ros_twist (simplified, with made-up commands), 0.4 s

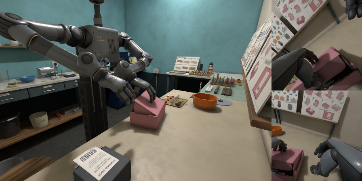R 543 -267 999, 8 43 -90, 100 0 9, 36, tips 17 20 124, 26 73 125, 6 73 125, -15 73 121. L 527 -91 933, 14 11 -98, -95 -26 -17, 60, tips 16 -10 124, 27 -86 124, 6 -87 124, -16 -80 121. Base. Camera 902 -670 1204, -58 76 -30, 80 61 -1

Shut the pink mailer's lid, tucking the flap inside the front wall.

right_twist: {linear: {x: 0.000, y: 0.000, z: 0.000}, angular: {x: 0.00, y: 0.00, z: 0.00}}
right_gripper: {position: 0.036}
right_thumb: {thumb_x: 0.000, thumb_y: 0.000, thumb_z: 0.000}
right_index: {index_x: 0.000, index_y: 0.000, index_z: 0.000}
right_middle: {middle_x: 0.000, middle_y: 0.000, middle_z: 0.000}
right_ring: {ring_x: 0.000, ring_y: 0.000, ring_z: 0.000}
left_twist: {linear: {x: -0.011, y: -0.003, z: -0.013}, angular: {x: 0.00, y: 0.00, z: 0.00}}
left_gripper: {position: 0.064}
left_thumb: {thumb_x: 0.001, thumb_y: 0.008, thumb_z: 0.000}
left_index: {index_x: 0.000, index_y: -0.008, index_z: -0.001}
left_middle: {middle_x: 0.000, middle_y: -0.008, middle_z: -0.001}
left_ring: {ring_x: 0.000, ring_y: -0.010, ring_z: 0.000}
cmd_vel: {linear: {x: 0.000, y: 0.000}, angular: {z: 0.000}}
